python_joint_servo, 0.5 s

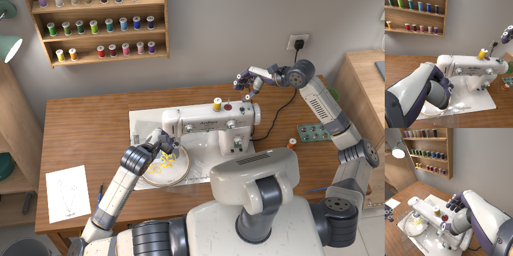R joints 58 38 -36 98 77 -73 41, 596 -106 346, -16 60 -79, 97 26 1, 41, tips 15 19 124, 21 75 125, 4 75 125, -12 75 122, -28 78 109. L joints 13 39 -13 134 43 -71 68, 482 133 241, 12 -69 -71, -99 -17 0, 0, tips 22 -44 80, 17 -47 124, 6 -43 74, -10 -40 67, -22 -38 60. Torso joints 709. Camera -271 192 1402, 57 -9 -82, -13 -99 1
right.servo_j([1.016, 0.662, -0.625, 1.717, 1.341, -1.280, 0.712])
right.gripper.move(0.041)
right.move_thumb(0.015, 0.019, 0.124)
right.move_index(0.021, 0.075, 0.125)
right.move_middle(0.004, 0.075, 0.125)
right.move_ring(-0.012, 0.075, 0.122)
right.move_little(-0.028, 0.078, 0.109)
left.servo_j([0.231, 0.673, -0.232, 2.331, 0.759, -1.240, 1.181])
left.gripper.move(0.000)
left.move_thumb(0.022, -0.044, 0.080)
left.move_index(0.017, -0.047, 0.124)
left.move_middle(0.006, -0.043, 0.074)
left.move_ring(-0.010, -0.040, 0.067)
left.move_little(-0.022, -0.038, 0.060)
torso.move(0.709)

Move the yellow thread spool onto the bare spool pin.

right.servo_j([1.020, 0.564, -0.686, 1.669, 1.250, -1.236, 0.742])
right.move_thumb(0.015, 0.018, 0.124)
right.move_index(0.021, 0.076, 0.125)
right.move_little(-0.027, 0.078, 0.109)
left.move_thumb(0.022, -0.044, 0.081)
left.move_ring(-0.010, -0.040, 0.066)
